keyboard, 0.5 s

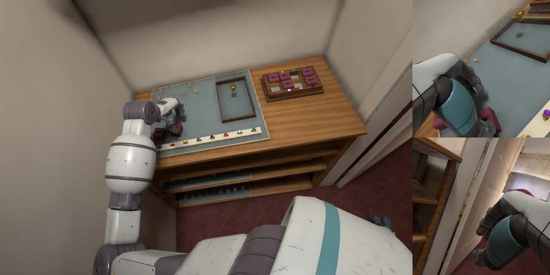R 462 980 150, 18 82 54, 57 -53 62, 30, tips 21 33 154, 30 83 155, 6 83 154. L -257 716 556, 3 100 4, -23 5 -97, 66, tips 22 -14 153, 29 -101 155, 6 -102 155. Base. Camera 1604, -15 83 53, 98 18 0

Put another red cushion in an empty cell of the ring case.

L> a15 f6 s5 q2
